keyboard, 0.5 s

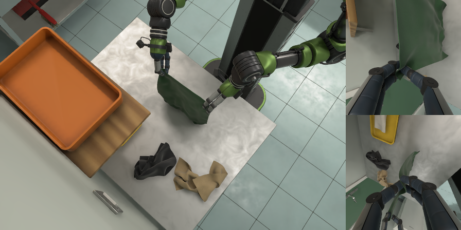R -43 1046 481, 9 91 -40, 29 36 89, 0, tips 0 -6 145, 12 2 146, -12 5 147. L 124 1047 337, -62 66 -43, 52 75 41, 0, tips 0 2 145, 12 -4 146, -12 -3 147. Base. Camera 2141, 0 96 28, 100 0 0

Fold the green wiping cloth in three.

R> a29 f38 s33 i1 j1 L> a29 f38 s33 i2 q1 l3
